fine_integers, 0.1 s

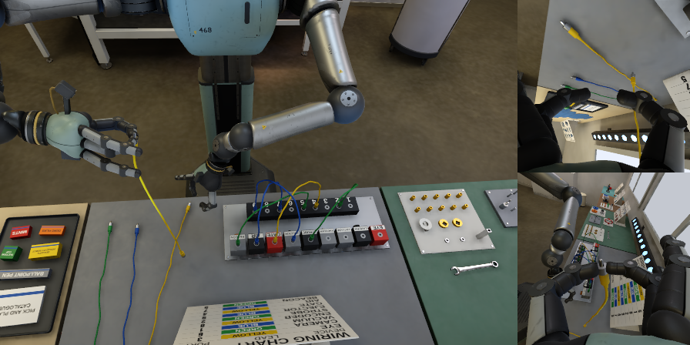R 564 -184 573, 0 97 -25, 94 9 34, 6, tips 0 -15 128, 23 79 145, 0 9 130, -23 77 145. L 466 -118 148, 26 -43 -86, 86 50 0, 32, tips 0 26 129, 23 -102 129, 0 -24 130, -23 -103 129. Base. Camera 974 -15 1049, -56 10 -83, 10 99 5
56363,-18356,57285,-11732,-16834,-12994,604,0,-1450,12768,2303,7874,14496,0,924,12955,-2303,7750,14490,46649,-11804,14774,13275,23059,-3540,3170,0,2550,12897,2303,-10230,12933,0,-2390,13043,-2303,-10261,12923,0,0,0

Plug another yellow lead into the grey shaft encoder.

55593,-18102,57379,-11732,-16827,-12994,0,0,37,11793,2303,7844,14510,0,-1517,11174,-2303,7717,14504,46723,-11743,14722,13270,23069,-3548,3196,0,2580,12904,2303,-10252,12914,0,-2398,13034,-2303,-10266,12941,-5,-4,2
